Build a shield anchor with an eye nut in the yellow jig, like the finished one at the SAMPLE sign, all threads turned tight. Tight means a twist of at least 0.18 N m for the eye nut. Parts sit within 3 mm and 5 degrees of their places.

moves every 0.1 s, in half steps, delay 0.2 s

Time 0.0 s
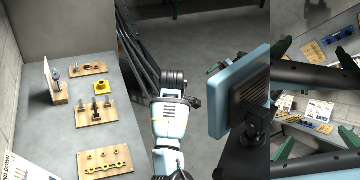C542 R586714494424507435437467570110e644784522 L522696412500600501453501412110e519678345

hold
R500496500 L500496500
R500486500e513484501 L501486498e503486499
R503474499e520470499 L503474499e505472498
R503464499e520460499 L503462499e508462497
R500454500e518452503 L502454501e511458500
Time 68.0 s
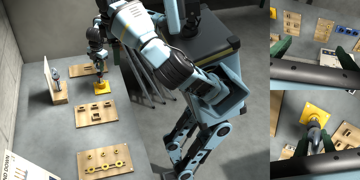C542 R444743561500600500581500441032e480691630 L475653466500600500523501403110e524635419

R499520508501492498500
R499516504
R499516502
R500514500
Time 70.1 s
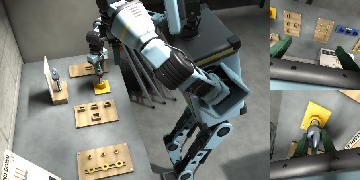C542 R444749562500600500423500436032e481694630 L475653466500600501523501403110e524635419

R497504501499606502500
R498504499499604502500
R500504500499604502500e500498500
R499504502499606502500
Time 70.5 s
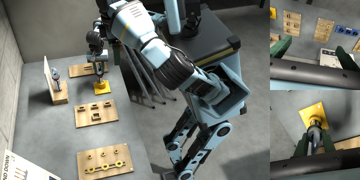C542 R444749562501600500400501508032e481694630 L475653466500600501523501403110e524635419

R497504501499604502500
R497504501501604503500
R498504499501604503500
R499504502501606503500e500498500
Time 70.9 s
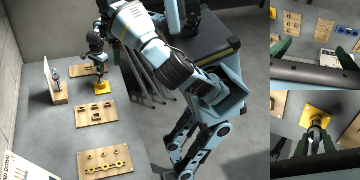C542 R444749562501600500434501575032e481694630 L475653466500600501523501403110e524636419

R499504502501606503500
R499504502501606503500
R497504501501606503500
R497504501501606503500e500498500
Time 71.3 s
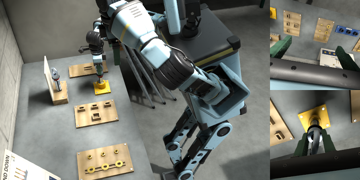C542 R444749562501600500506500600032e481695630 L475653466500600501523501403110e524636419

R497504501501604503500
R499504502501604503500
R499504502501604503500
R499504502502606501500
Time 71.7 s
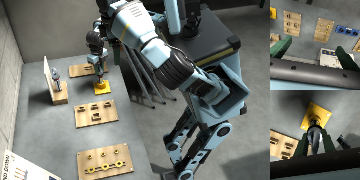C542 R444749561501600500574500567032e481695630 L475653466500600501523501403110e524635419

R499504502500602500500e500498500
R499504502502584501500
R499504502502560501500
R499504502502534501500
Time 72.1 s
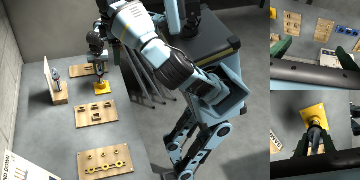C542 R444749562501600499600499499032e481695630 L475653466500600501523501403110e524635419

hold
hold
R499504502502500501527
hold
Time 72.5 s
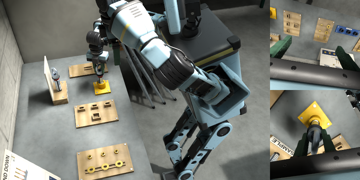C542 R444749561501600500598499478032e481695630 L475653466500600501523501403110e524635419

hold
hold
hold
hold
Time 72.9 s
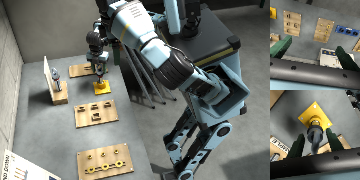C542 R443749562500600500598500478059e481695630 L475653466500600500523501403110e524635419

R500500500500494500500
R500502500500466500500
R500500500500434500500
R500500500501408498500
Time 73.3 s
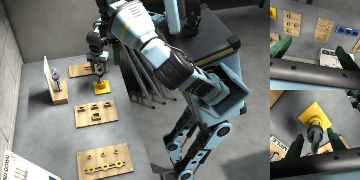C542 R443750562500600500599500489059e481695630 L475653466500600501523501403110e524635419

R500500500501396498500e498494499
R500500500500390500500
R500500500500390500500
R500498500500390500500
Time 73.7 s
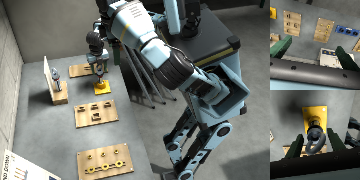C542 R443750562500600500581500559059e481695630 L475654466500600501523501403110e524636419

R500500500503390499500
R500500500503390499500e500494500
R500500500500390500500
R500500500500390500500
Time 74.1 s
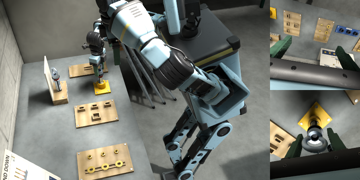C542 R444749562500600501512499599059e480695630 L475653466500600500523501403110e524636419

R500502500501390498500
R498500499501390498500
R500500500500390500500e500492500
R500500500500390500500
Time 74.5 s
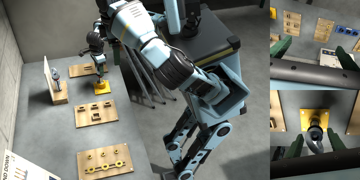C542 R443749562501600500435500576059e481695630 L475653466500600500523501403110e524636419

R500498500500388500500
R500500500501390498500
R500500500503390499500
R500500500502390501500
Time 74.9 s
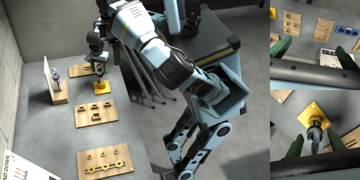C542 R443749562500600500400500503059e481694630 L475653466500600500523501403110e524636419

R500500500500390500500e501494503
R500500500501390498500
R500498500501390498500
R500500500501390498500
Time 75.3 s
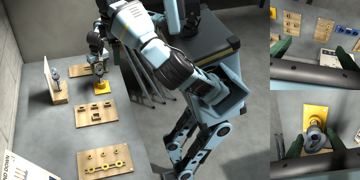C542 R443749562500600500430500429059e481694630 L475654466500600501523501403110e524636419

R499500502500390500500
R500500500500388500500e500494500
R500500500502390501500
R500500500503390499500
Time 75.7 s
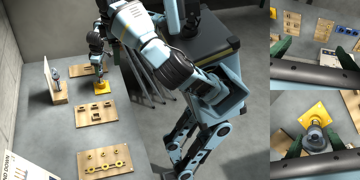C542 R443749562500600500505500400059e481694631 L475653466500600501523501403110e524636419

R500500500501394498500
R500500500501414498500
R500500500500438500500
R500500500500466500500
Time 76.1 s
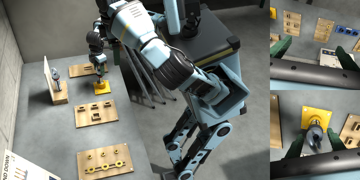C542 R443749562501600500572500431059e481694630 L475653466500600501523501403110e524636419

hold
hold
R500500500500500500460
R500500500500500500460
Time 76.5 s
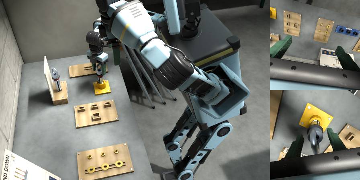C542 R443749562500600500582500443059e481694630 L475653466500600500523501403110e524636419

R500500500500500500460
R500500500500500500460
R500500500
hold
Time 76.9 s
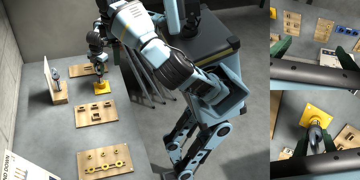C542 R443749562500600500582500443035e481694630 L475653466500600501523501403110e524636419

R500500500500506500500
R500500500500536500500e500494500
R500500500500568500500
R500500500499590502500
R500500500499604502500
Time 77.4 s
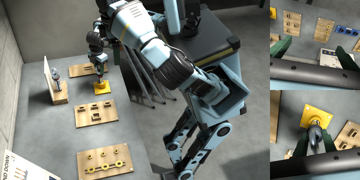C542 R443749562501600500564500423034e481693630 L475653466500600500523501403110e524636419

R500500500499608502500e500498500
R498500499499610502500
R498500499499610502500
R500500500497612501500
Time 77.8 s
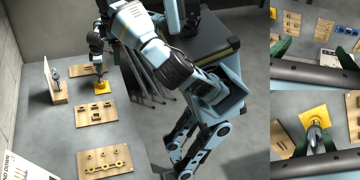C542 R444749562500600501491501400034e480693630 L475653466500600500523501403110e524636419

R500500500497610501500e503496503
R500500500499610502500
R498500499499610502500
R498500499499610502500
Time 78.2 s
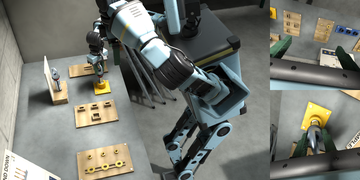C542 R444749562501600500420501440034e481693630 L475653466500600500523501403110e524635419

R497500501499608502500
R497500501499610504500e501496503
R500500500500612504500
R500500500501610503500
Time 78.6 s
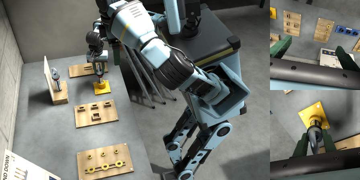C542 R444749562501600500402501518034e481694630 L475653466500600501523501403110e524636419

R497500501499608502500
R497500501499612502500
R499500502501610503500e500496500
R499500502501610503500
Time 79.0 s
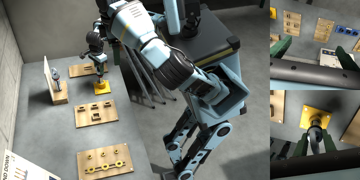C542 R444749562501600500447501585034e481695630 L475653466500600501523501403110e524636419

R499500502501610503500
R499500502502610501500
R500500500502610501500e499498497
R500500500501612503500
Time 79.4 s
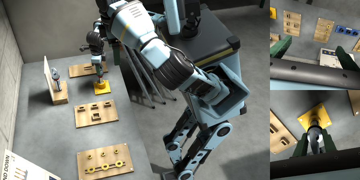C542 R443749562501600500525500597034e481695631 L475653466500600501523501403110e524636419

R499500502501610503500
R499500502500610500500
R500500500500610500500e498496499
R500500500499606502500
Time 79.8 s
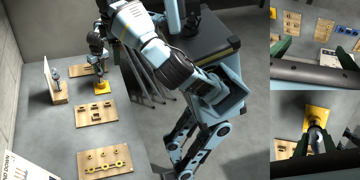C542 R444749562501600500589499546034e481695630 L475654466500600500523501403110e524635419

R500500500499588502500
R498500499499564502500
R498500499499534502500
hold
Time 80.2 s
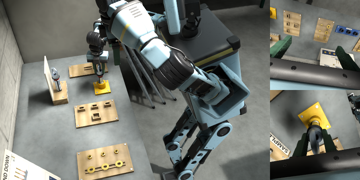C542 R444750562501600500599499483034e481695630 L475653466500600501523501403110e524636419

hold
R498500499499500502525
hold
hold
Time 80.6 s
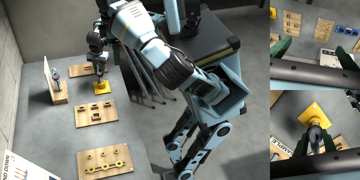C542 R444750562501600500598499478037e481695630 L475653466500600501523501403110e524636419

hold
R502500501500494500500
R502500501500466500500
R500500500500434500500
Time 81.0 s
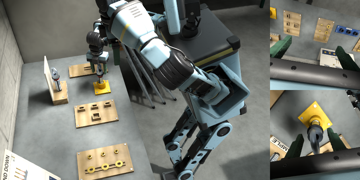C542 R443749562500600500598500480059e481695630 L475653466500600501523501403110e524636419

R500500500501410498500
R500500500503396499500e498492499
R500500500502390501500
R500500500500390500500
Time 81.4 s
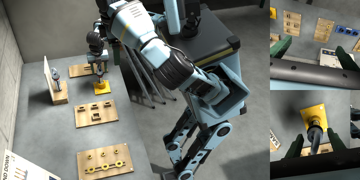C542 R444750562501600500591499540059e481695630 L475654466500600500523501403110e524636419

R500500500501390498500
R500500500501390498500
R498500499500390500500e500494500
R499500502500392500500
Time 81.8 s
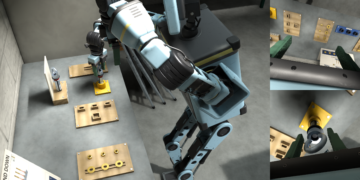C542 R444750562501600500531500595059e481695630 L475653466500600501523501403110e524636419

R500498500500390500500
R500500500503390499500
R500500500502390501500
R500500500500390500500e502494501
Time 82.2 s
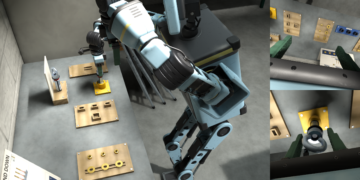C542 R443749562500600500452500588059e481695630 L475653466500600500523501403110e524636419

R500500500501392498500
R500500500501390498500
R500504500501390498500
R498500499500390500500
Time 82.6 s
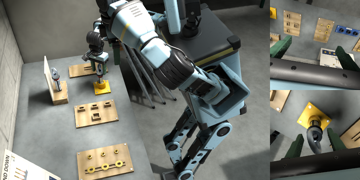C542 R444750562501600500403500525059e481694630 L475653466500600500523501403110e524635419

R500498500500390500500e501494503
R502498501500390500500
R500498500500390500500
R500500500503392499500
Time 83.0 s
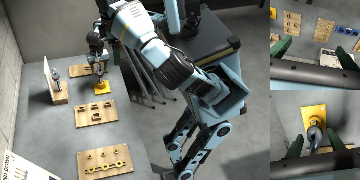C542 R443749562500600500416500445059e481694631 L475654466500600501523501403110e524636419

R500502500503392499500
R500502500501390498500e500494500
R500500500500390500500
R500498500500390500500
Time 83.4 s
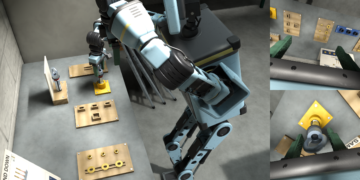C542 R444750562500600500472500404059e481694630 L475653466500600501523501403110e524635419

R500500500503390499500
R500500500503394499500
R500500500500412500500
R500500500500438500500
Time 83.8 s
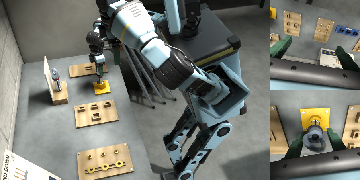C542 R443749562500600500552500414059e481694630 L475653466500600500523501403110e524635419

R499500502500466500500
hold
R500500500
R501500498500500500460
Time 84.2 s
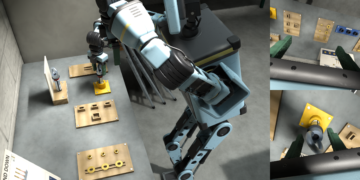C542 R443749562500600500581500441059e481694630 L475653466500600501523501403110e524635419

R500500500500500500460
R500500500500500500460
R500500500500500500460
hold
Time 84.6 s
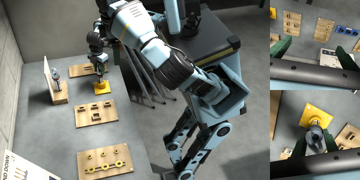C542 R443749562500600500581500441032e481694630 L475653466500600501523501403110e524635419

hold
R500500500500506500500e498492499
R500500500500534500500
R500500500500568500500
R500500500500592500500
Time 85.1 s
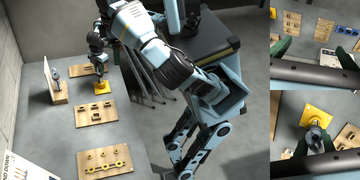C542 R444749562500600500574500433032e481693630 L475654466500600501523501403110e524636419

R500500500499602502500
R500500500499608502500e500498500
R497500501499610502500
R497500501499610502500
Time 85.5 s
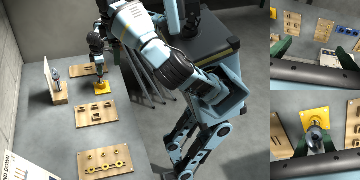C542 R444749562500600500509500400032e481694630 L475653466500600501523501403110e524636419

R497500501499610502500
R498500499499610502500e500496500
R498500499499610502500
R498500499499608504500
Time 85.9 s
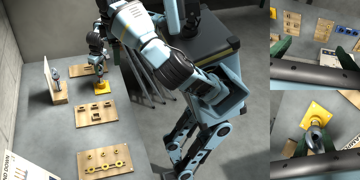C542 R444750562501600500433501426032e480694630 L475653466500600500523501403110e524636419

R497500501499610504500
R497500501499610504500
R497500501501610503500e500496500
R497500501501610503500
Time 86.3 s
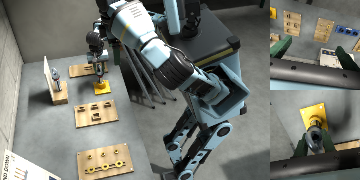C542 R444750562501600500400501499032e481695630 L475653466500600500523501403110e524636419

R497500501500610504500
R499500502500610504500
R499500502501608503500e500498500
R497500501501608503500
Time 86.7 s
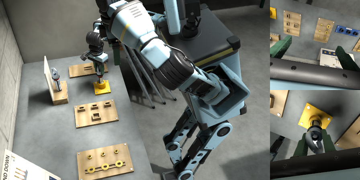C542 R444750562501600500431501573032e481695630 L475653466500600501523501403110e524636419

R497500501501610503500
R499500502501610503500
R499500502501610503500e500496500
R499500502501610503500
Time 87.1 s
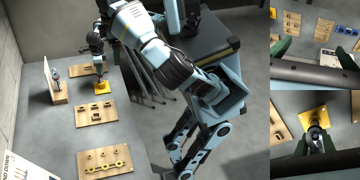C542 R444750562501600499506500600032e481695631 L475653466500600501523501403110e524636419

R497500501502612501500
R497500501502610501500
R499500502501608503500
R500500500501610503500e500496500
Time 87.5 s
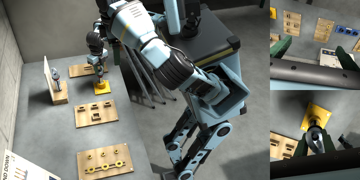C542 R443750562501600500570499571032e481695630 L475653466500600501523501403110e524636419

R499500502501606503500
R499500502501588503500
R497500501499564502500
R497500501502534501500
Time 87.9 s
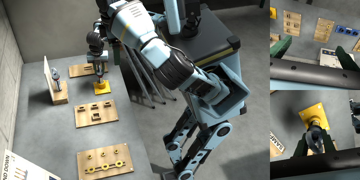C542 R444750562501600500600499493032e481695630 L475653466500600501523501403110e524636419

hold
hold
hold
R499500502501500503527
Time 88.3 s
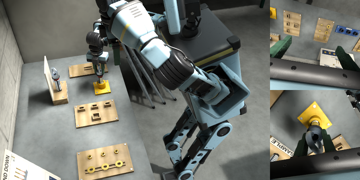C542 R444750562501600500598499478032e481696630 L475653466500600501523501403110e524636419

hold
hold
R501500498500498500500
R501500498
hold
